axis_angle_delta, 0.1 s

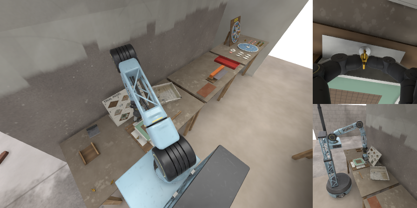R 604 -186 48, 1 -2 -100, 20 -98 2, 7, tips 0 -17 158, 30 101 174, 0 13 161, -30 104 173. Base. Head -43 50. Camera -3 151 1081, 47 -44 -77, -68 -73 0

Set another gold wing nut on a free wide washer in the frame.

position: 0.0 -0.1 -0.1; rotation: 0.48 0.52 -0.70 0.7; gripper: 0.0; thumb: 0.0 0.4 -0.2; index: 0.0 0.0 0.0; middle: 0.0 -0.5 -0.3; ring: 0.0 0.6 -0.4
base: 0.0 0.0 0.0
